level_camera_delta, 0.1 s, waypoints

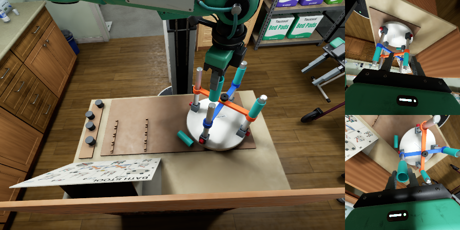R 107 349 334, 0 100 0, 55 0 83, 31. L 470 451 440, -63 76 -14, 21 0 -98, 50. Base. Camera 766, -5 84 54, 100 5 0

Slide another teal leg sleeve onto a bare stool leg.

R500520500500499501496 L500500500500499501500 B500501500
